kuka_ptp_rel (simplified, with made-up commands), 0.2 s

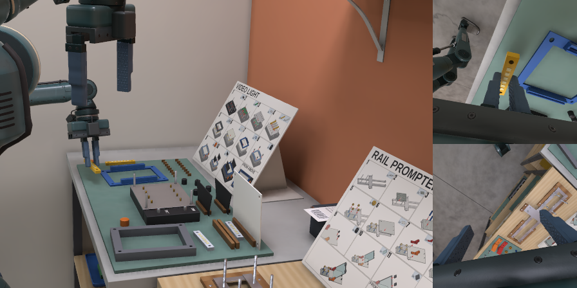R joints 143 59 -103 109 -53 112 -100, 333 -270 444, 0 0 -100, 43 90 0, 110. L joints -50 49 55 102 82 -92 -83, 209 545 67, 13 -27 -96, 88 48 -2, 15. Torso joints 436. Base. Camera 431 -1147 620, 8 96 -28, 100 -7 4

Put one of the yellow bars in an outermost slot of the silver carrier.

L: PTP_REL {A1 -0.23, A2 -1.91, A3 -1.27, A4 9.44, A5 -2.83, A6 1.88, A7 15.79}
L: GRIP(0.4)
